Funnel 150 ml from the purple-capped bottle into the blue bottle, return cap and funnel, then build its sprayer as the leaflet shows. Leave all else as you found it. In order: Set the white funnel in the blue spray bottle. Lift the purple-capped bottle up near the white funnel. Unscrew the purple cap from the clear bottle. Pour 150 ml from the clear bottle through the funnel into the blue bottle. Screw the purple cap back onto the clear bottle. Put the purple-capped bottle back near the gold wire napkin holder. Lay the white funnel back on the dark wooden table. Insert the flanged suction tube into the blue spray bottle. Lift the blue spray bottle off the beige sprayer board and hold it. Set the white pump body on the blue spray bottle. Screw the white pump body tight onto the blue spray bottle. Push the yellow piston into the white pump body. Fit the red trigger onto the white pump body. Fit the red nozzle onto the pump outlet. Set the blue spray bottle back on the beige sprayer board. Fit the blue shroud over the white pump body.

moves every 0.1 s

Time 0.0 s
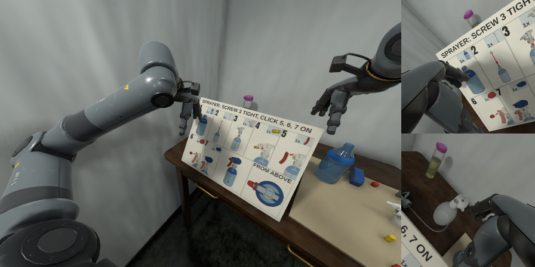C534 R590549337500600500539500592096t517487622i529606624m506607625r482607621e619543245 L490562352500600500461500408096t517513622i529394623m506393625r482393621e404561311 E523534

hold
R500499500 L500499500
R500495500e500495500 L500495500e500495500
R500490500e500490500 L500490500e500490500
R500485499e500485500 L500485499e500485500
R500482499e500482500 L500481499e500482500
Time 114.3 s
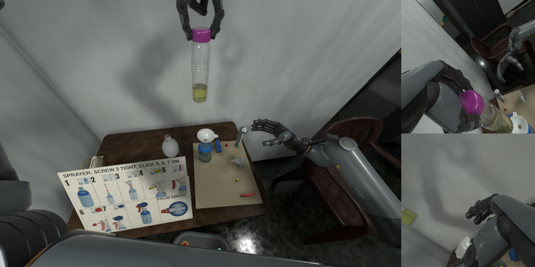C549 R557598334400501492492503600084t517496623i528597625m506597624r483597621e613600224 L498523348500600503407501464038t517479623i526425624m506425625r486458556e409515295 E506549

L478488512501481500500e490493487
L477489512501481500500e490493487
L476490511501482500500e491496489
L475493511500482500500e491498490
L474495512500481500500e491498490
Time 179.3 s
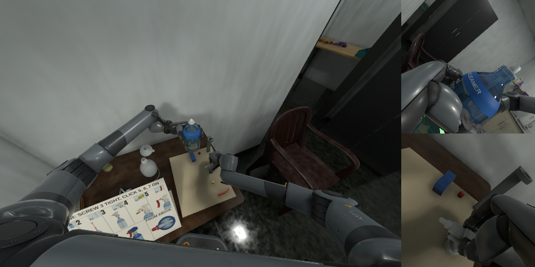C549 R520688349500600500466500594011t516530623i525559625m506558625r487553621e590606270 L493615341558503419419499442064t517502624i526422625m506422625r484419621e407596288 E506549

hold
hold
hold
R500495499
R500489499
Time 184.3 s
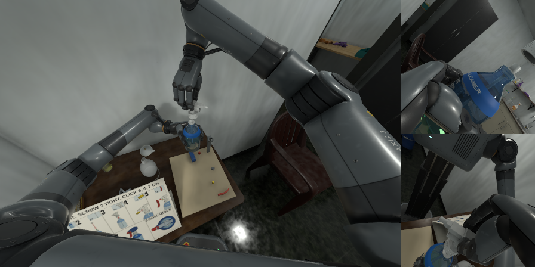C549 R492571342500600500457500410011t517530623i525559625m506558625r487551621e559543306 L493615341558503419419499442064t517502624i526422625m506422625r484419622e407596288 E506549

R498506500500500501500e501500500
R497507500
R497508501500500501500
R497509501500500501500
R498509501500500501500
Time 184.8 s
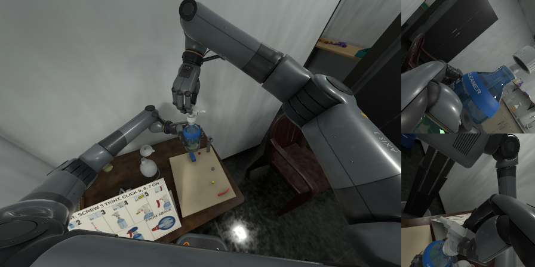C549 R490576343498600500457499409011t517530623i525559625m506558625r487551621e559545307 L493616341558503419419499442064t517502624i526422625m506422625r484419622e407596288 E506549

R498509501500500501500t504529489m500487494r500498499
R499509500
R500509500
R501510500
R500510500
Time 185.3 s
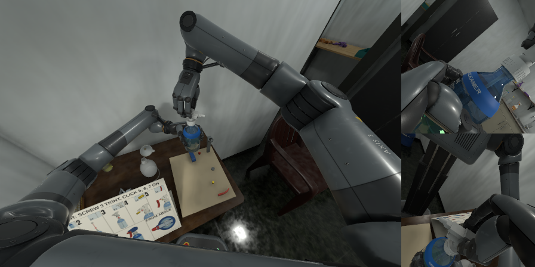C549 R490581343498600500457499410011t517530623i525558624m506557625r487551621e559548307 L493616341558503419419499442064t517502624i526422625m506422625r484419622e407596288 E506549

R500508500
R500505499
R500503499
hold
hold
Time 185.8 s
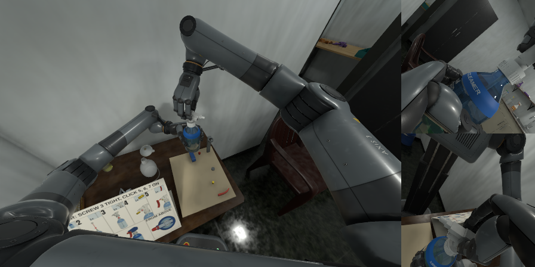C549 R490583343498600500458499409011t517530623i525558624m506557625r487551621e559549307 L493616341558502419419499442064t516502624i526422625m506422625r484419622e408597288 E506549

R500502500500511500500
R501502500500524500500e527503497
R502502500500537500500
R503502500500547500500e549501490
R504502499500552500500
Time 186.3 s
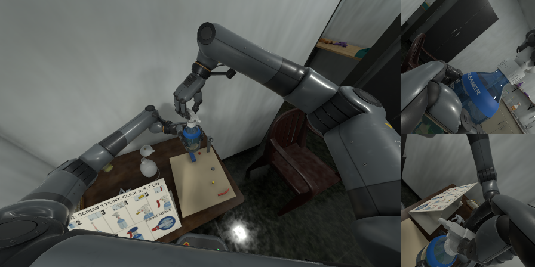C549 R490583343499600502414500449011t517530623i524558624m506557625r487551621e574550304 L493616341558502419419499442064t516502624i526422625m506422625r484419622e408597287 E506549

R503502498500553500500
R502503498500553501500e542489480
R501503499500552501500
R501503498500550500500
R502503498500549500500
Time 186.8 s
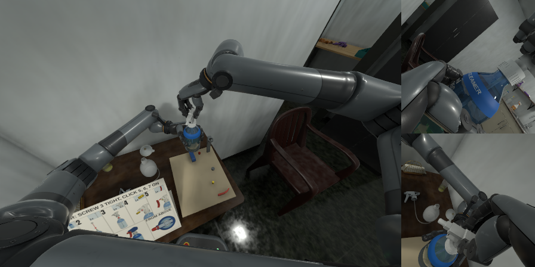C549 R491583343501600503409499540011t517530623i524558624m506557625r487550621e593542296 L493616341558503419419498442064t516502624i526421625m506422625r484419622e407596288 E506549

R502503498500549500500e503493497
R501503498500550500500
R500504498500551500500
R500504498500553499500
R499503497500554499500t506530488i499484494r500501500e463491517
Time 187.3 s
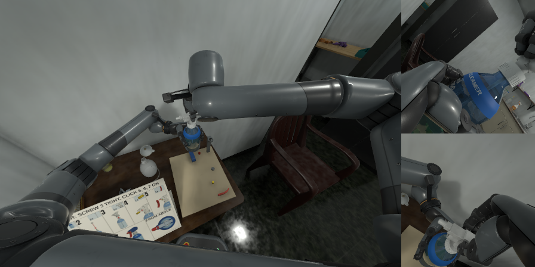C549 R491583343501600501479499598011t516530624i524557624m506557624r487550621e588539298 L493616340558503419419499442064t515502624i526421625m506422625r484419622e407597288 E506549

R499503498500553499500 Lt504474502i499518497r500504500
R499503498500546499500
R500503497500536498500e464492509
R501502497500522498500e477487503
R501502498500510499500
